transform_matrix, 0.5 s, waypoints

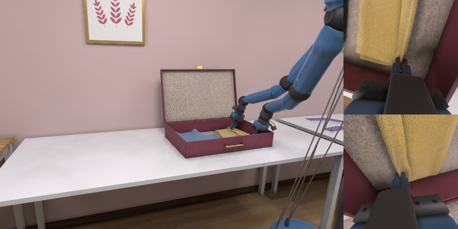R 610 -312 45, 29 -1 -96, 59 79 17, 5. L 415 -167 44, 29 -1 -96, -59 -79 -17, 8. Base. Camera 135 1349 566, 51 -83 -25, -85 -53 2
right matrix: -0.757 0.587 0.287 0.610 0.611 0.792 -0.008 -0.312 -0.231 0.169 -0.958 0.045; gripper: 0.005
left matrix: 0.755 -0.586 0.293 0.415 -0.611 -0.792 -0.007 -0.167 0.237 -0.174 -0.956 0.044; gripper: 0.008
base: 0.000 0.000 0.000

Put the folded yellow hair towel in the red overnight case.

right matrix: -0.759 0.589 0.277 0.604 0.609 0.793 -0.019 -0.321 -0.230 0.154 -0.961 0.050; gripper: 0.034
left matrix: 0.757 -0.584 0.292 0.408 -0.610 -0.793 -0.005 -0.176 0.234 -0.174 -0.956 0.050; gripper: 0.034
base: 0.000 0.000 0.001
